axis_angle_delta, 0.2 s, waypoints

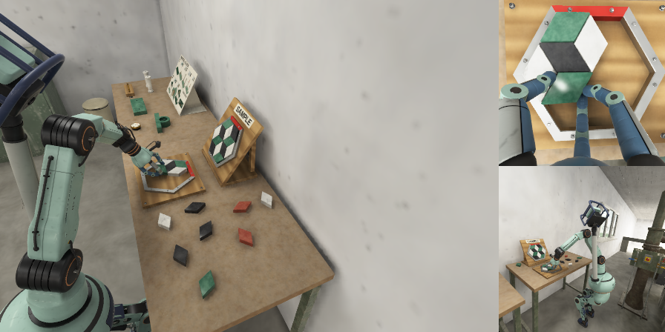R 314 439 41, 48 -4 -88, -45 -87 -20, 32, tips 0 -52 148, 6 6 147, -10 6 147. Base. Camera 278 -595 871, 33 70 -63, 91 -41 3

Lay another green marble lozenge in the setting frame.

position: 0.0 0.0 0.0; rotation: 0.79 -0.57 -0.24 0.3; gripper: 5.0; thumb: 0.0 -1.6 -0.2; index: 0.6 0.3 0.0; middle: -0.5 0.3 0.0
base: 0.0 0.1 -0.1
